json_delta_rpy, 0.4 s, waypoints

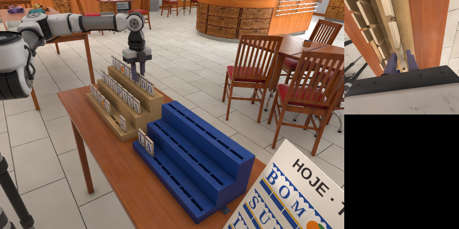R 696 147 196, 0 0 -100, 100 0 0, 26. Base. Camera 269 -709 592, 49 69 -52, 82 -57 2

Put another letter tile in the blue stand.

{"arm": {"position": {"x": -1.2, "y": 0.0, "z": -12.2}, "rotation": {"roll": 0.0, "pitch": -0.1, "yaw": 0.0}, "grip": 0.01}}
